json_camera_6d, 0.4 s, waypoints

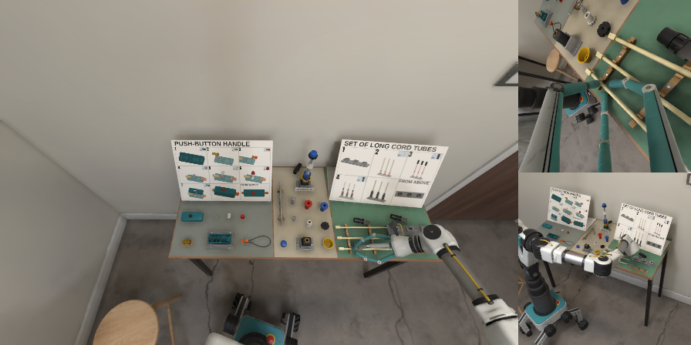R 400 316 974, -70 29 65, 71 29 64, 20, tips 0 -16 199, 14 8 200, -14 8 200. Base. Camera 1013, -1 -54 -84
{"arm": {"position": [0.400, 0.316, 0.974], "rotation": [0.004, -0.911, 0.412, 0.713, 0.292, 0.637], "gripper": 0.020, "thumb": [0.000, -0.016, 0.199], "index": [0.014, 0.008, 0.200], "middle": [-0.014, 0.008, 0.200]}, "base": [0.000, 0.000, 0.000]}

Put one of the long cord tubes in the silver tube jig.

{"arm": {"position": [0.400, 0.316, 0.976], "rotation": [0.005, -0.911, 0.411, 0.713, 0.292, 0.638], "gripper": 0.011, "thumb": [0.000, -0.011, 0.199], "index": [0.010, 0.005, 0.200], "middle": [-0.010, 0.005, 0.200]}, "base": [0.000, 0.000, 0.000]}
